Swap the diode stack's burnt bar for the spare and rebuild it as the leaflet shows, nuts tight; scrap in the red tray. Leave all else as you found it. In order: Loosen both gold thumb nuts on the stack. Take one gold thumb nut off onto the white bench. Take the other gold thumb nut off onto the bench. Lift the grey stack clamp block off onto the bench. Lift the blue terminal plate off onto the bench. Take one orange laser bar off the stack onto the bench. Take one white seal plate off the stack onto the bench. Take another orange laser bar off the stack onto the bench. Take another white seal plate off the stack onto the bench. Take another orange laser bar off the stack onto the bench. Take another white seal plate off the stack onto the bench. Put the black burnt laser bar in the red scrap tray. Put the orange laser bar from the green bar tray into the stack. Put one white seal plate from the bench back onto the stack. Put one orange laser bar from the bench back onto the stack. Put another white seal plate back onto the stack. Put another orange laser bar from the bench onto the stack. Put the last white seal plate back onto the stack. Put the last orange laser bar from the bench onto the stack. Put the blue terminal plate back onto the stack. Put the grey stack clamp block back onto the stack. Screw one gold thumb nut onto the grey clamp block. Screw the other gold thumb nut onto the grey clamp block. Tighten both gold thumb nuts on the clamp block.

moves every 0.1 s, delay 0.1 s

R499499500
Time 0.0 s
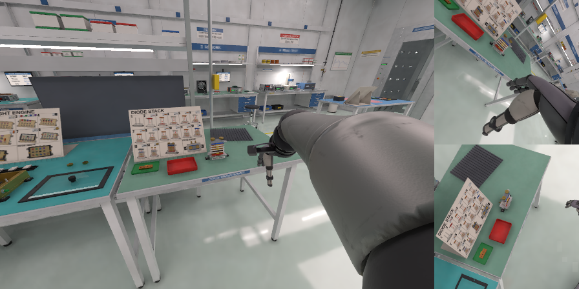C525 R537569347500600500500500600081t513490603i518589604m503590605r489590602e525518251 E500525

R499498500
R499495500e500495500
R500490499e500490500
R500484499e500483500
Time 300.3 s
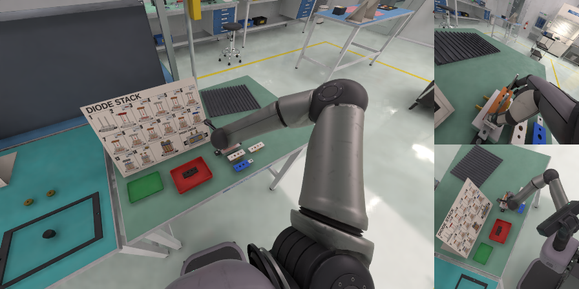C552 R514632360477589539587501550040t514506605i513579606m506538553r491536547e557547309 E482552

hold
R499500499t500508500i500492501
Rt499500500i500499500
Rt500498500i500501500
Rt500497500i500502500
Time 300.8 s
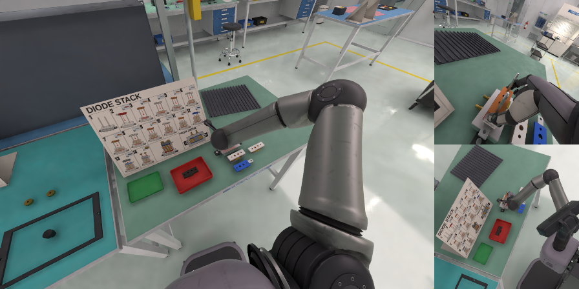C552 R514633360477589539587501550041t514505605i512580606m506538553r491536547e557547310 E482552

Rt500496500i500503500
Rt499490500i500505499m500499502r500499502
Rt499487499i500506498m500500505r500498505
Ri500507497m500500505r500498506
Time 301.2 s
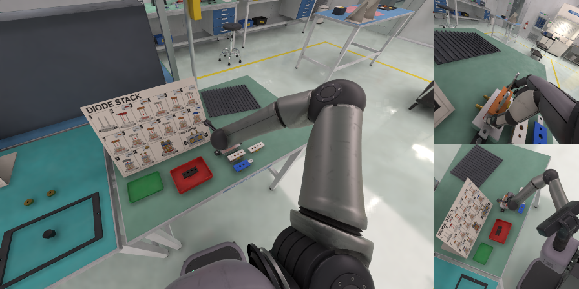C552 R514633360477589539587501550048t514500605i512583606m506537553r491536548e557547310 E482552

Ri500504499m500500505r500499505
Rm500500504r500499503
Rm500499504r500500502
hold
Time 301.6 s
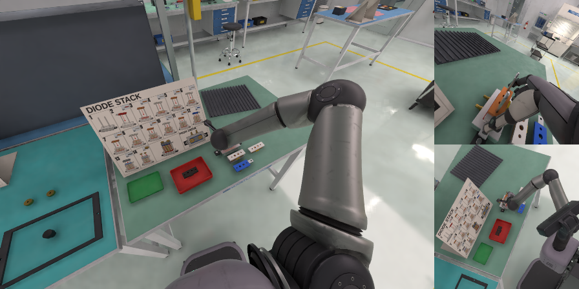C552 R514633360477589539587501550061t513490603i512590603m506537559r491534554e557547310 E482552

Rr500500501
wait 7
R501495497
R504487493
R515485487
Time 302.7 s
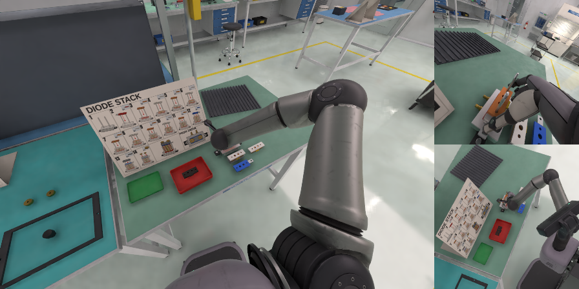C552 R515632360477589539587501550061t513490603i512590604m506536562r491534555e557547309 E482552

R530490481e537495483
R546500484e546504480
R557510495501501500500e549511478
R560517507e544516479
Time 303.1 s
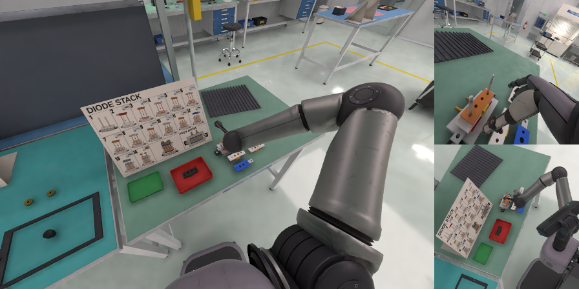C552 R526630355477589539587501550061t513490603i512590604m506536562r491534555e568545304 E482552

R558522514502502500500e536520482
R547525514e525519488
R531527510e512518497
R515522505
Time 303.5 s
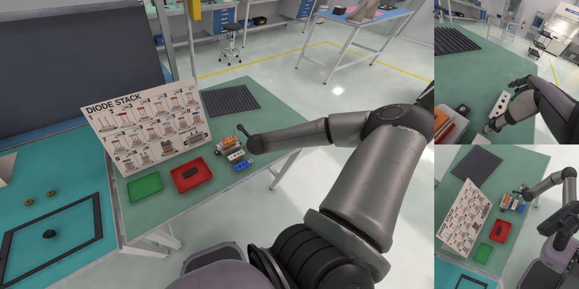C552 R545638359477588541587500549061t513490603i512590604m506536562r491534555e581551298 E482552

R505513501
R501504500
hold
hold
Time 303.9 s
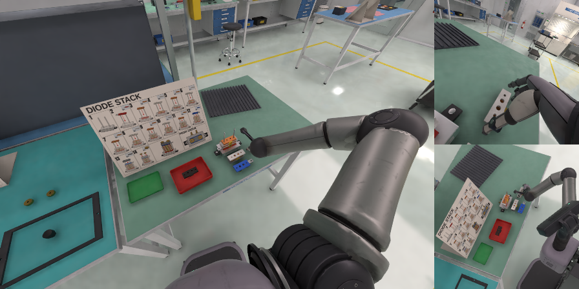C552 R548643360478588541587500549061t513490603i512590604m506536562r491534555e582554298 E482552

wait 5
R499500500
hold
hold
R499499500
hold
hold
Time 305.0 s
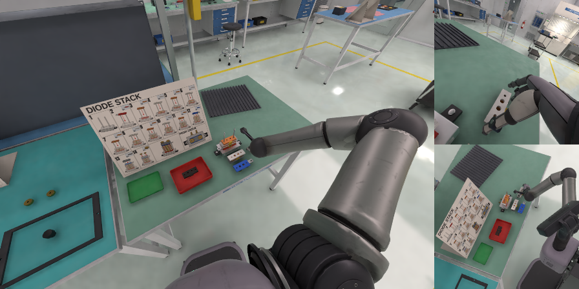C552 R548643361478588541587500549061t513490603i512590604m506536562r491534555e582554299 E482552

R499499499
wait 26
R500505500
R501510500501499500500
R501513500
R500512500
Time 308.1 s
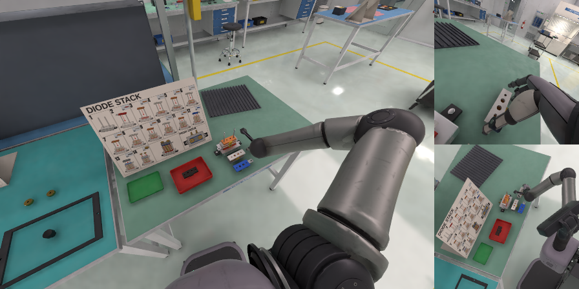C552 R548644361478588541587499549061t513490603i512590604m506536562r491534555e581555299 E482552

R500508499
R499503499
hold
hold
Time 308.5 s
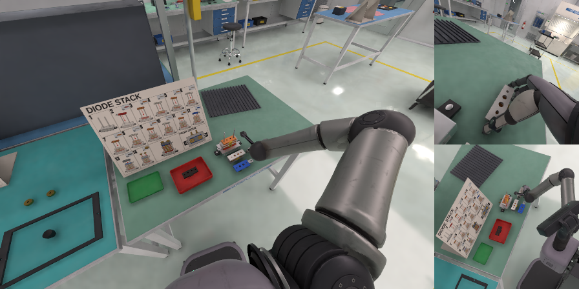C552 R548648361477588542587499549061t513490603i512590604m506536562r491534555e581557300 E482552

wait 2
Rt499505501i500494502
Rt499509501i500490502
hold
Rt500506502i500495502
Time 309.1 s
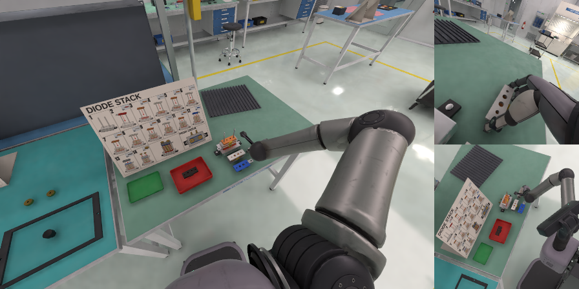C552 R548648361477588542587499549056t513493604i513585605m506536562r491534555e580557301 E482552

Rt501511503i500491503m500500498r500500498
Rt501516503i500485503m500500497
Rr500500497
Rm500500497
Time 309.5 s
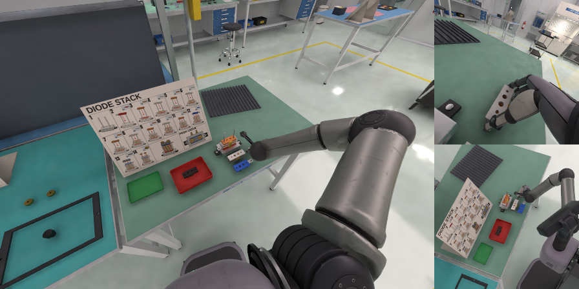C552 R548647361477588542587499549055t513494604i512585605m506536559r491534553e581557301 E482552

Rm500500497r500500498
Rr500500498
Rm500500497r500500498
hold
Rm500500497r500501498
R500496500e500497500
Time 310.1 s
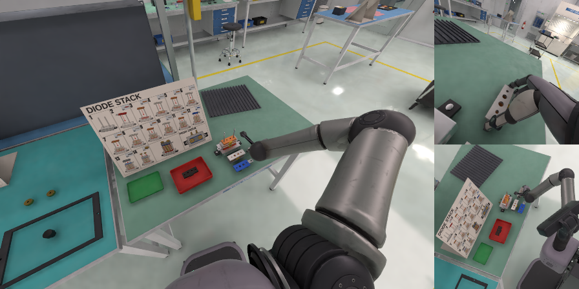C552 R548647361477588542587499549055t513494604i512585605m506536555r491534550e581557301 E482552

R500489500e500489500
R499479500m500501499r500501498e500481500
R499471499e501474499
R499467499e502471498
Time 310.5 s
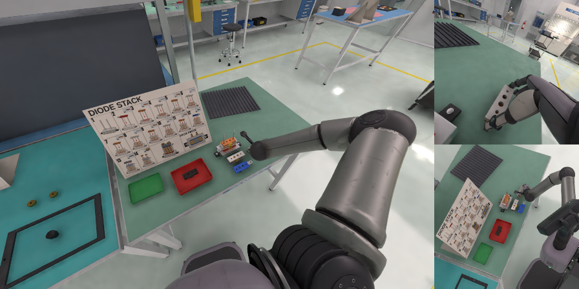C552 R548647361477588541587499549055t513494604i512585605m506537553r491535548e581558300 E482552

R499468499e501471499
R499471500e500472500
R499476500e498475502
R499484500e498482503
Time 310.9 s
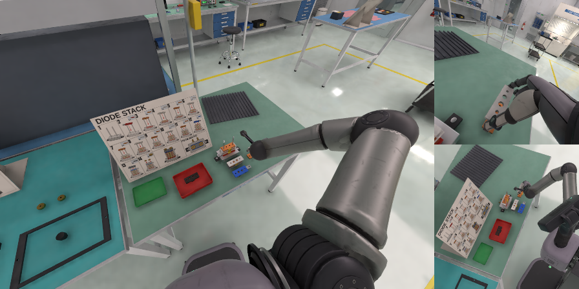C552 R548646361477588542587499549055t513494604i512585605m506537553r491535547e581557300 E482552

hold
R500498499
hold
hold
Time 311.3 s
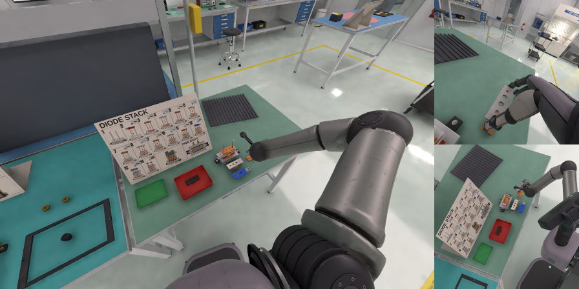C552 R548648361477588542587499549055t513494604i512585605m506537553r491535547e580557301 E482552

Rt499515502i501485503r500501500
hold
R494494498
R487488496
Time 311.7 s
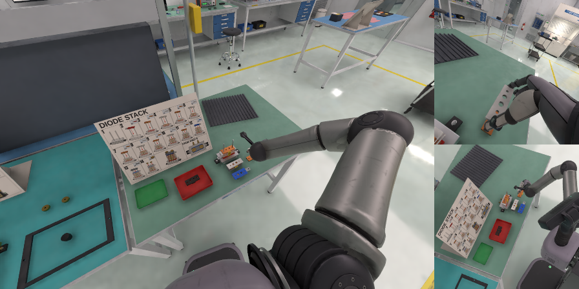C552 R548648361477588542587499549055t512494604i513586605m506537553r491536547e581557301 E482552

R477479494
R469473492499501499500
R463472491
R460476490
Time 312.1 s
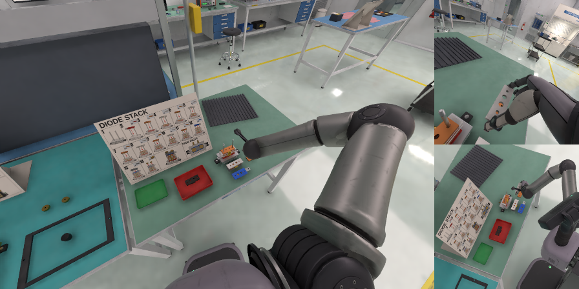C552 R540641359478588541587499549055t512494604i513586605m506537553r491536547e578554301 E482552

R459482489
R459487489
R462491490
R468493491t502515503
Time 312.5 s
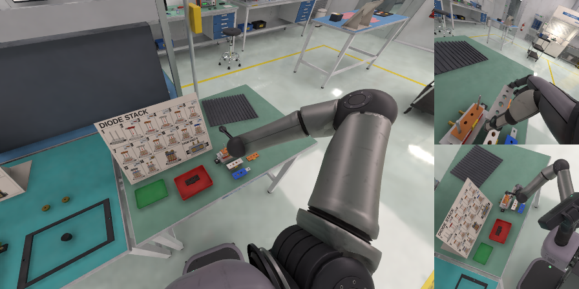C552 R526635355478589541587499548055t512494604i513586605m506537553r491536547e569549305 E482552

R478495494
R489497496
hold
hold
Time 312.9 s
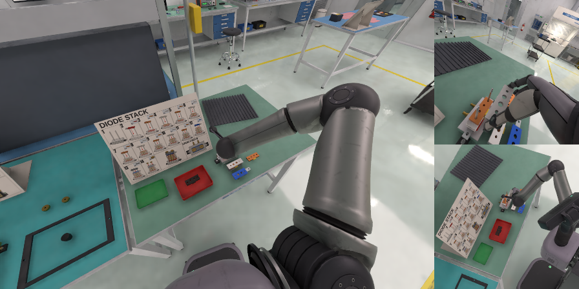C552 R520634353478589541587499548056t514493604i513585605m506537553r491536547e563548308 E482552

hold
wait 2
R493499509
R488500517
R486502520
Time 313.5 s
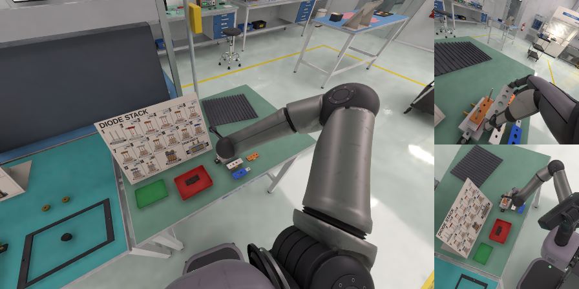C552 R519634354478589541587499548056t514493604i513585605m506537553r491536547e562548308 E482552

R488505516
R492504509501500501500
hold
hold
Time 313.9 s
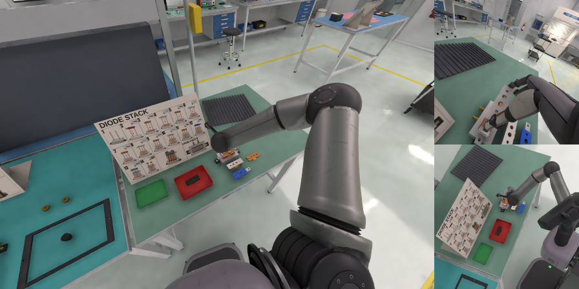C552 R515635360478589541588499548056t514493604i513585605m506537553r491536547e557549310 E482552

hold
Rt500516502
hold
R500500499
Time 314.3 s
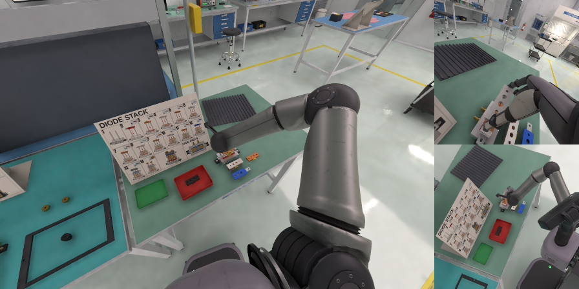C552 R515635360477588541587500548055t514493605i513586605m506537553r491536547e557549311 E482552

R500501499
R500502499
R500503500
R500505500
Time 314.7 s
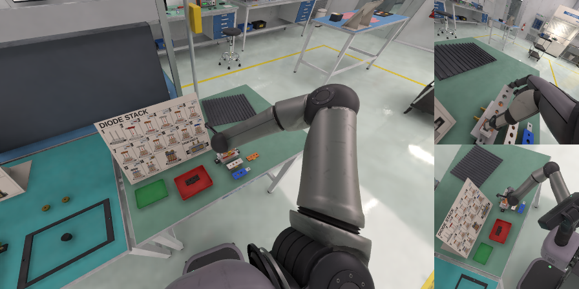C552 R515636361477588541588500548055t514494604i513586605m506537553r491536547e557550311 E482552

R500506500e502505501
R501506500e502506501
R501505500
R502504500
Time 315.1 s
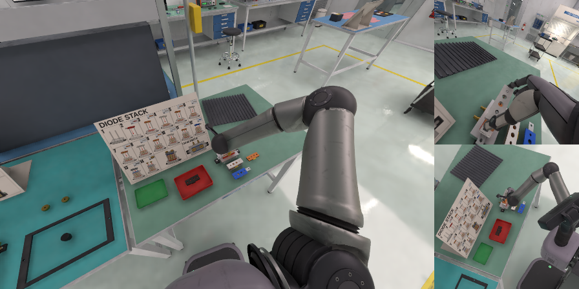C552 R515638361477588541587500549055t514493604i513585605m506537553r491536547e557551311 E482552

R500503499
R498502498
R496501498
R495500497
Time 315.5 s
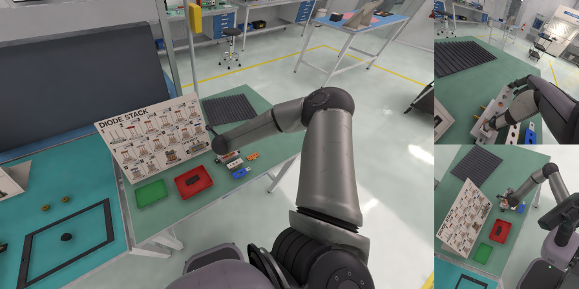C552 R515639361477588541587500548055t514493604i513585605m506537553r491536547e557552312 E482552

R497499498
R499499499
R499499501
R499499502
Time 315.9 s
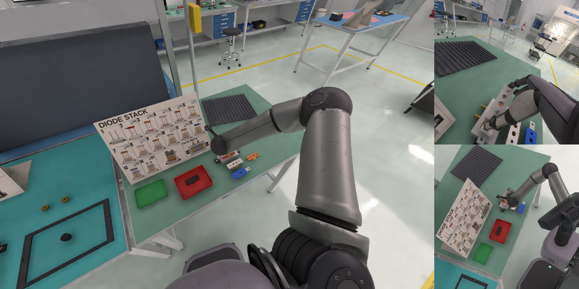C552 R515639360477588541587500548055t513494604i513586605m506537553r491536547e556552312 E482552

R499499500
R500499498
R501500497
R501500496
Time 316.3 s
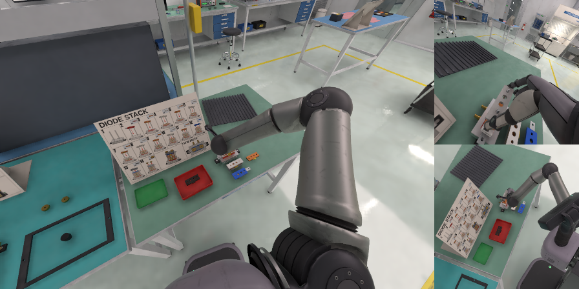C552 R515639361477588541587500548055t513494604i513586605m506537553r491536547e556552312 E482552

R500500498
R499500500
R499502500
R499504500
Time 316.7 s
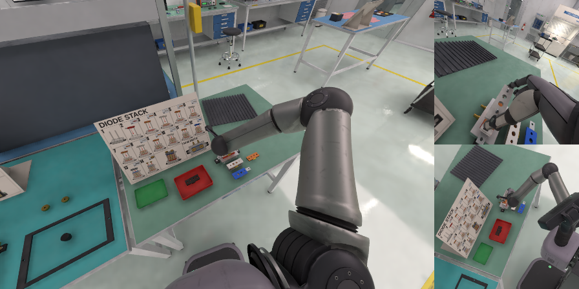C552 R515640360477588541588500548055t514494604i513586605m506537553r491536547e556552312 E482552

R499506500
R499506499
R499506499
R499506499
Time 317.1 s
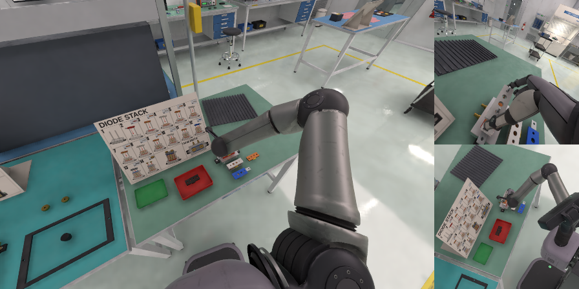C552 R515642361477588542588500548055t514494604i513586605m506537553r491536547e555553312 E482552

R499506499
R499506499
R499505499
R500506499
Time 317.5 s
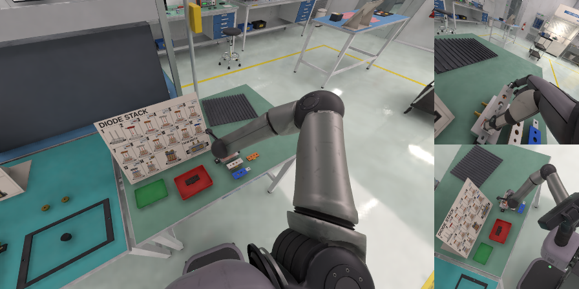C552 R515644361477588541587500548055t514494604i513586605m506537553r491536547e554555313 E482552

R500506499
R499506499
R499506499
R499506499
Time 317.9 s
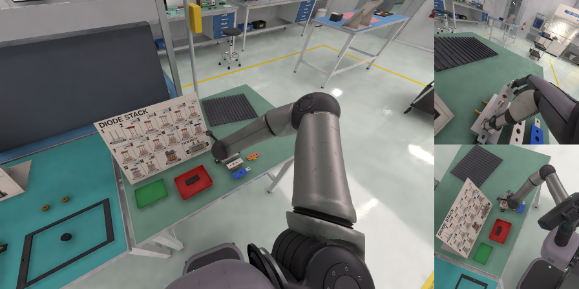C552 R515647361477588541587500548055t514494604i513586605m506537553r491536547e554556314 E482552

R500506499
R500506499t499515502i500485503
R500506499
R499505499
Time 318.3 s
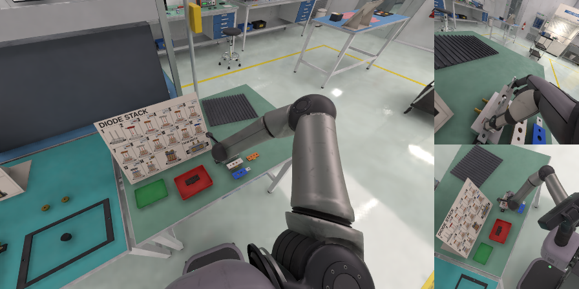C552 R515649361477588541587500548055t513494604i513586605m506537553r491536547e553558314 E482552

R499503499
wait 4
Rt500511502i500489502
Rt500504501i500496501
Rt500499500i500501500
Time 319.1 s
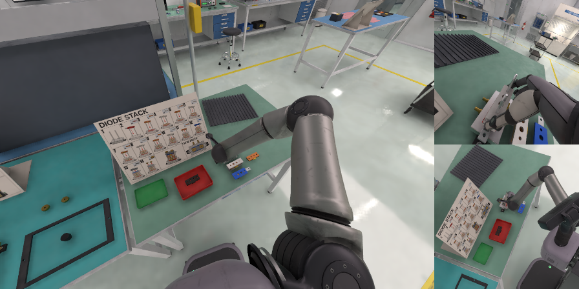C552 R515650361477588541587500548055t513494604i513586605m506537553r491536547e552559315 E482552

Rt500498500i500502500
Rt500498499i500502499
Rt500498500
hold
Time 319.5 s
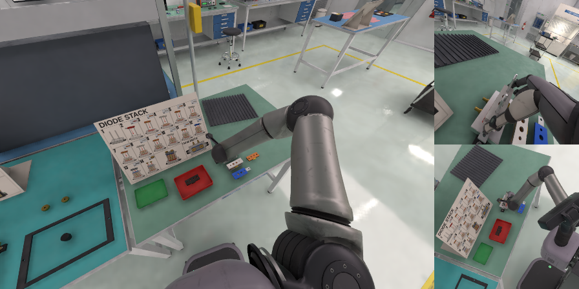C552 R515650361477588541587500548059t513490604i513588604m506537553r491536547e552559315 E482552

Ri500502499
Ri500503499
hold
Ri500503499
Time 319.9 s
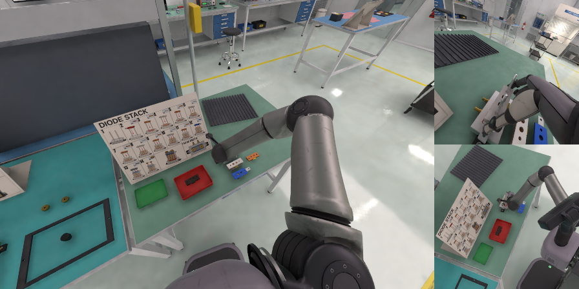C552 R515650361477588542588500548060t513490603i513587604m506537553r491536547e552559315 E482552

Rt500499500i500501500m500500502r500499502
Rm500500505r500498505
Rm500499507r500498506
Rm500499506r500499505
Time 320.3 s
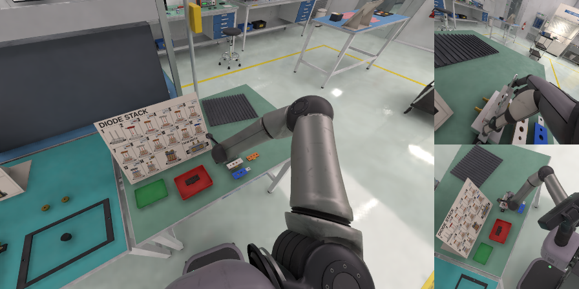C552 R515650361477588541587500548062t513489603i513589604m506537556r491535550e552559315 E482552

Rm500500505r500499504
R500498499
R503492496
R508485491
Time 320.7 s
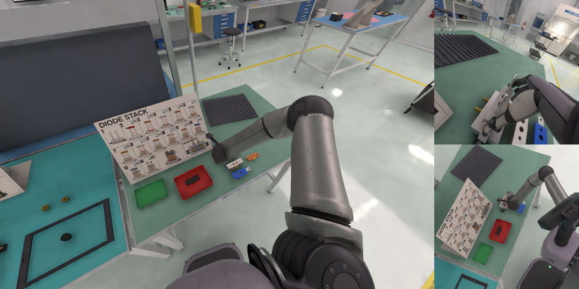C552 R515650360477588541587500548061t513489603i513589604m506537562r491533555e552559315 E482552

R523487484
R538494480
R552505489e545501483
R559514501499499500500
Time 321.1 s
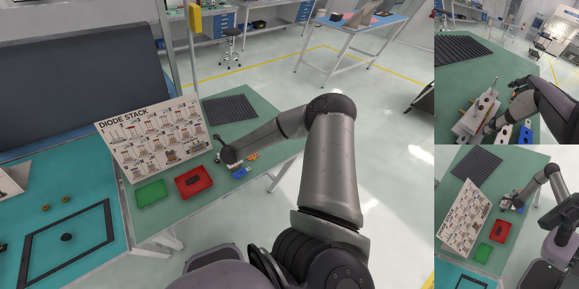C552 R525647356477588542587500549061t513489603i513589604m506537562r491533555e560555312 E482552

R559521511
R553525514
R537527510500500500500
R521526505
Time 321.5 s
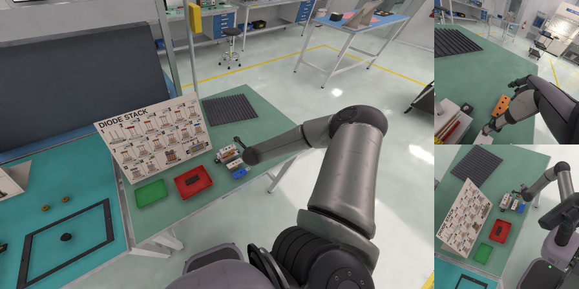C552 R544654359477588540587500549061t513489603i513589604m506537562r491533555e573558306 E482552

R508518502
hold
hold
hold
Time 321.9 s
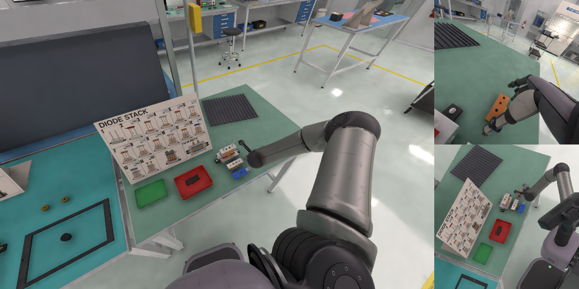C552 R548661360477588541587500549061t513489603i513589604m506537562r491533555e574563306 E482552

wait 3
R499504498
R499509498
R499511498500500499500
R499510499
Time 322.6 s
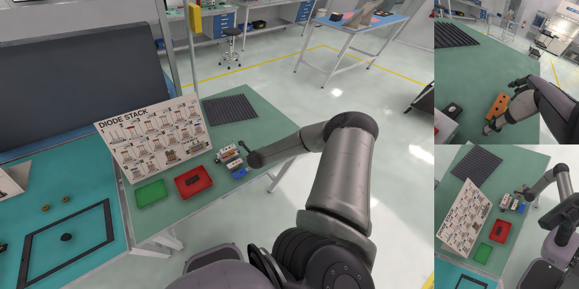C552 R548662360477588541587500549061t513489603i513589604m506537562r491533555e573564307 E482552

R499508499
R499506500
R500504499
R500503499
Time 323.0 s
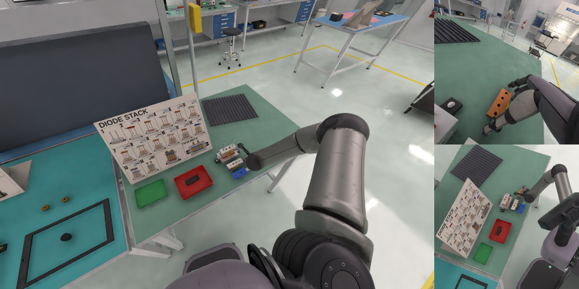C552 R548665360478589541587500549061t513489603i513589604m506537562r491533555e572566308 E482552

hold
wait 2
Rt500504501i500496501
Rt500505501i500495501
Ri500491501
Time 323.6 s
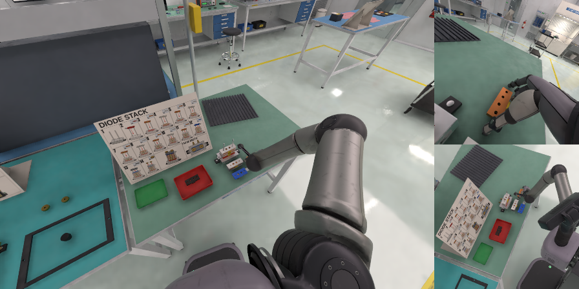C552 R548666360477589541587500549061t513489603i513588604m506537562r491533555e571566309 E482552

Rt499508501i499492501
R499500500t499508501i499492501
Ri500493501
Rt499506500
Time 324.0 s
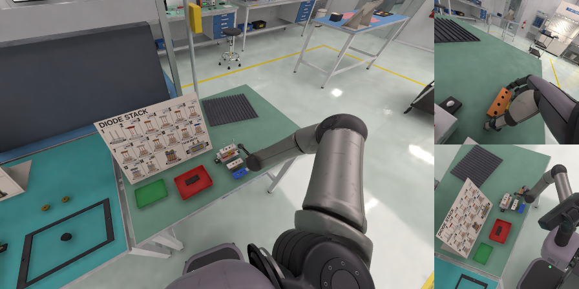C552 R548666360477588541587500549051t514495604i513581605m506537562r491533555e572566309 E482552

Rt499506500i500495500
Rt499506500i500495500
Rt499507500
Ri499499500
Rt499505501i500495501
Rt499511501i500488501m500500498r500501498
Rt499517500i501481499m500500497r500500497
Rt499519500i501480499
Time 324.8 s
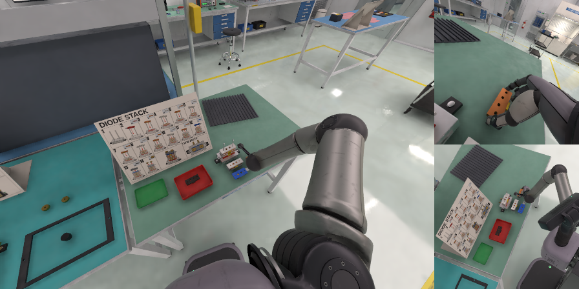C552 R548666360477588541587500549043t514501604i513576606m506537561r491534554e572566309 E482552

Rm500500497r500500498
Rm500500497r500500498
Rr500500498
Rt499519499m500500497r500500498
hold
Rm500500498r500501498
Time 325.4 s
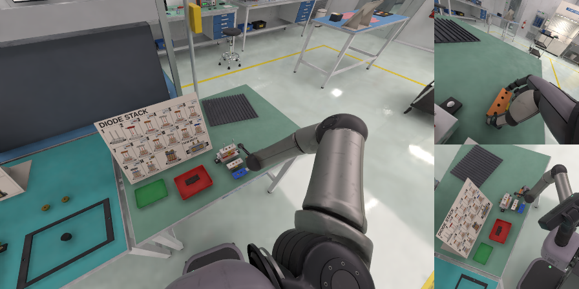C552 R548666360477588541587500549042t514501605i513575606m506537556r491534550e572566309 E482552

R500500500i501482499m500500498r500501498
R500499500
R499497499
R499495499m500501499r500501499
R499493499
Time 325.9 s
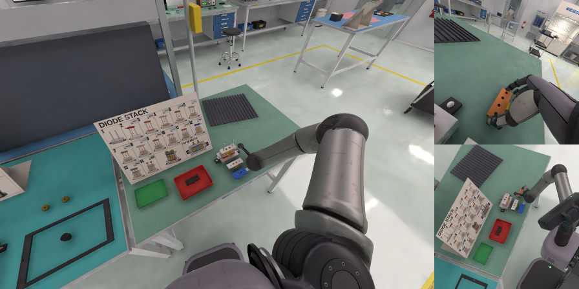C552 R548665360477589540587500549042t513502604i513575606m506537554r491535548e572566308 E482552

R499491500
R499489500t502519500r500501499
R499487500
R499488499
